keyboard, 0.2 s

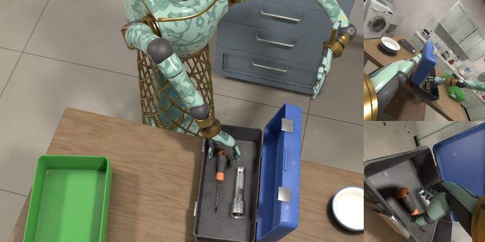R 108 1607 794, -14 91 -38, 99 9 -14, 54, tips 12 6 104, 18 73 105, 3 73 105. L 344 1433 1000, -98 8 -19, -20 -24 95, 24, tips 47 -87 63, 22 -119 84, 3 -129 86. Camera 1676, -1 87 50, 100 1 0

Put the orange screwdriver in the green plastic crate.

R> f9 w1 x9 thumb 0 6 0 index 0 -4 0 middle 0 -5 0
